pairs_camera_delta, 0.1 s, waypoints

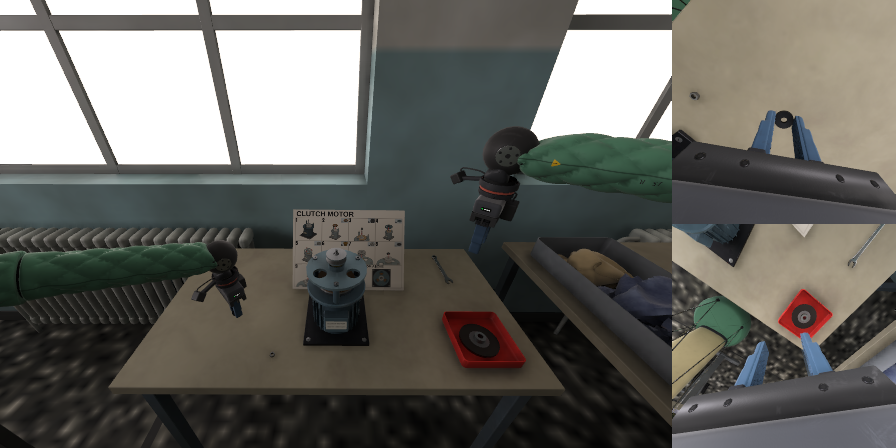R 328 42 583, 0 86 51, 64 -39 66, 46. L -311 267 786, 0 86 51, -68 -37 63, 25. Base. Head 0 30. Camera 705, 0 -86 -51

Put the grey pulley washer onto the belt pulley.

R: position x=+1 y=+0 z=+1 | L: position x=+3 y=-31 z=-19 rotation rx=-0.1 ry=-0.7 rz=-0.3 grip=-24 | base forward=+0 left=+0 turn_left=+0.0 | head pan=-0.9 tilt=+0.5
